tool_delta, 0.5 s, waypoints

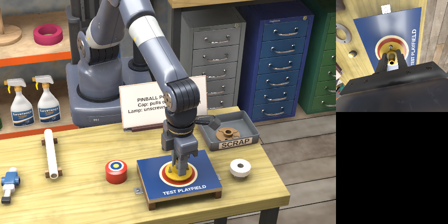R 44 973 1059, 0 100 0, 39 0 -92, 27. Camera 1036, 1 60 80, 100 -2 0

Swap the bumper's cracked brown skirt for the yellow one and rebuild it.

R500499514500500500492
